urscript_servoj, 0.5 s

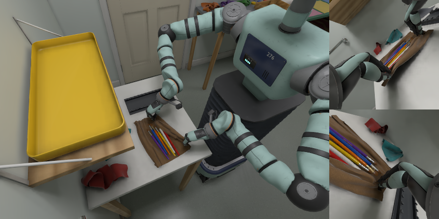R joints 71 44 -81 104 54 -84 113, 521 -94 21, 1 0 -100, 100 0 1, 0, tips 11 37 105, 18 42 105, 3 37 105. L joints 58 51 -81 128 29 -93 128, 440 92 42, 25 -14 -96, -97 5 -26, 0, tips 12 -32 105, 20 -39 105, 3 -39 106. Torso joints 227. Base. Camera 673 336 709, -26 -53 -80, -91 40 3
servoj([1.2340, 0.7658, -1.4143, 1.8139, 0.9483, -1.4587, 1.9697]) # right
rq_move(255) # right
set_thumb([0.011, 0.037, 0.105]) # right
set_index([0.018, 0.042, 0.105]) # right
set_middle([0.003, 0.037, 0.105]) # right
servoj([1.0103, 0.8855, -1.4125, 2.2328, 0.5103, -1.6231, 2.2405]) # left
rq_move(255) # left
set_thumb([0.012, -0.032, 0.105]) # left
set_index([0.020, -0.039, 0.105]) # left
set_middle([0.003, -0.039, 0.106]) # left
set_torso([0.227])
set_base([0.000, 0.000, 0.0000])

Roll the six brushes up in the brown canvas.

servoj([1.2555, 0.7847, -1.4229, 1.8935, 0.9367, -1.5348, 2.0488]) # right
set_thumb([0.015, 0.055, 0.098]) # right
set_index([0.016, 0.028, 0.099]) # right
set_middle([0.004, 0.033, 0.103]) # right
servoj([1.0094, 0.8677, -1.4063, 2.2181, 0.5427, -1.6586, 2.2446]) # left
rq_move(253) # left
set_thumb([0.014, -0.052, 0.097]) # left
set_index([0.016, -0.028, 0.099]) # left
set_middle([0.005, -0.032, 0.102]) # left
